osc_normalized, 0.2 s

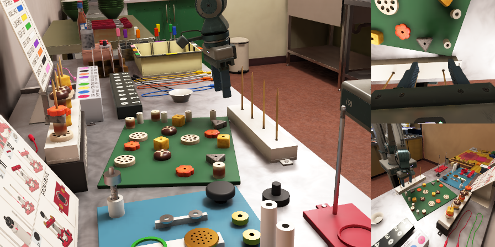R 504 -102 106, -11 -1 -99, 15 -99 0, 59. Base. Camera 690 975 422, -7 -93 -35, -99 10 -5

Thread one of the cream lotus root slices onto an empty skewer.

[0.185, 0.183, -0.079, 0.012, -0.055, 0.057, -0.07, 0.000, 0.000, 0.000]
